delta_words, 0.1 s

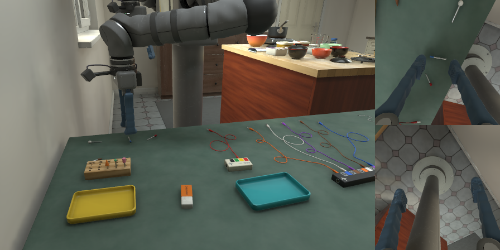R -194 125 960, 0 100 0, -96 0 27, 124. L -170 287 682, 0 100 0, -39 0 92, 45. Camera 336, 0 39 92, 100 -1 0

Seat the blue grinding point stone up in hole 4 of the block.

R right 0 L right 1 down 15 cw 1
